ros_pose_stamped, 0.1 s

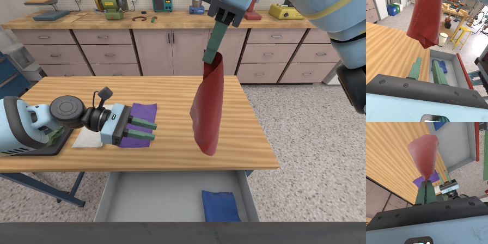R 460 -54 1232, 9 24 -97, -95 31 -1, 2. L 425 93 1023, -1 -93 -36, -100 1 0, 29. Base. Head 0 49. Camera 169 0 1357, 66 0 -75, 0 -100 0
right_pose: {position: {x: 0.4599, y: -0.0543, z: 1.2317}, orientation: {x: -0.581, y: 0.804, z: 0.073, w: 0.106}}
right_gripper: {position: 0.0019}
left_pose: {position: {x: 0.4255, y: 0.0928, z: 1.0229}, orientation: {x: 0.581, y: -0.586, z: 0.396, w: 0.402}}
left_gripper: {position: 0.0288}
base: {forward: 0.0000, left: 0.0000, turn_left: 0.000}
head: {pan: -0.001, tilt: 0.849}

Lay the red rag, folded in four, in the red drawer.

right_pose: {position: {x: 0.4599, y: -0.0543, z: 1.2317}, orientation: {x: -0.581, y: 0.803, z: 0.073, w: 0.106}}
right_gripper: {position: 0.0003}
left_pose: {position: {x: 0.4303, y: 0.0912, z: 1.0259}, orientation: {x: 0.573, y: -0.596, z: 0.389, w: 0.407}}
base: {forward: 0.0000, left: -0.0002, turn_left: 0.000}
